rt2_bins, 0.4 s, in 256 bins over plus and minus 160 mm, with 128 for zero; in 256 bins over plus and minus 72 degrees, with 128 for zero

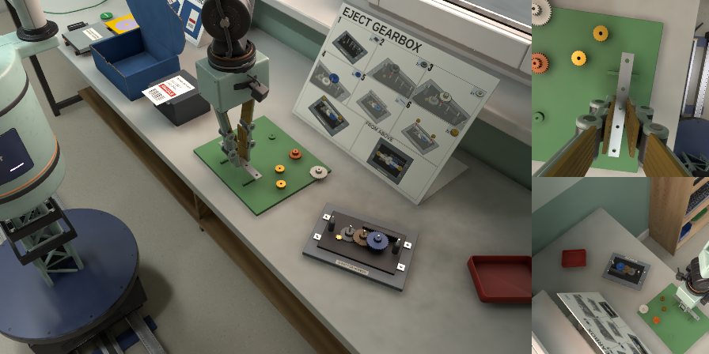R 443 425 64, 1 0 -100, -4 -100 0, 15. Camera 1051 0 757, -53 44 -72, 64 77 0

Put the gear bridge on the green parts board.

0 128 129 111 127 129 128 241
